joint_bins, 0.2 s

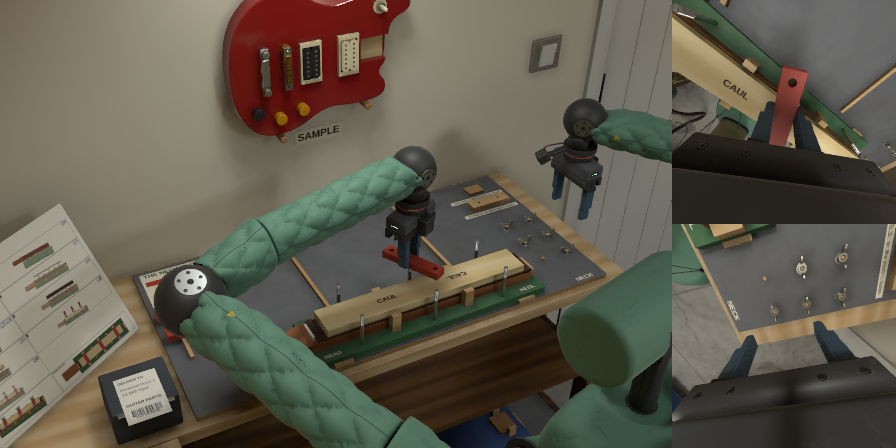R joints 120 67 -105 112 -75 97 -45, 675 -405 132, 0 0 -100, 100 0 0, 80. L joints 107 32 -89 110 107 -94 106, 667 10 131, 0 0 -100, 44 -90 0, 27. Torso joints 485. Base. Camera -478 721 1150, 74 -35 -57, -44 -90 -1

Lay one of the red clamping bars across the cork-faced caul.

128 128 128 128 128 128 128 185 127 109 131 121 128 129 112 1 128 128 128 128
